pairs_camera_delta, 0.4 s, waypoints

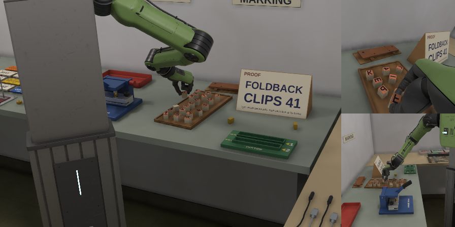R 55 -88 2019, 6 72 69, 99 -14 7, 7, tips 15 31 124, 15 63 125, 7 44 64, -10 41 57. Base. Camera 813, -6 -91 -41

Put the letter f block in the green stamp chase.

position x=+18 y=-23 z=+17 rotation rx=+2.4 ry=+11.2 rz=+2.1 grip=-7 thumb thumb_x=+1 thumb_y=+11 thumb_z=-3 index index_x=+2 index_y=-9 index_z=-2 middle middle_x=+0 middle_y=+1 middle_z=-1 ring ring_x=+0 ring_y=+2 ring_z=-1 | base forward=+0 left=+0 turn_left=+0.0
